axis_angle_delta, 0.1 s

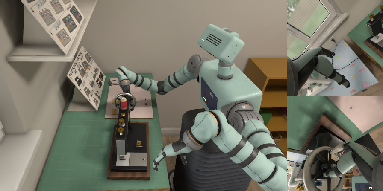R 493 -176 177, 16 99 0, -48 8 -87, 70, tips 12 1 104, 21 84 105, 6 83 105. L 414 362 343, 0 0 -100, -100 0 0, 81, tips 13 10 103, 18 -89 104, 3 -90 105. Base. Camera 604 809 966, -16 -79 -59, -98 18 3

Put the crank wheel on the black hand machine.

right position: 0.0 0.3 0.1; rotation: -0.70 -0.52 0.49 0.1; gripper: 5.5; thumb: 0.0 3.2 -0.4; index: -0.3 -2.0 0.2; middle: 0.0 -1.9 -0.1
left position: 0.0 0.0 0.0
base: 0.0 0.0 0.0
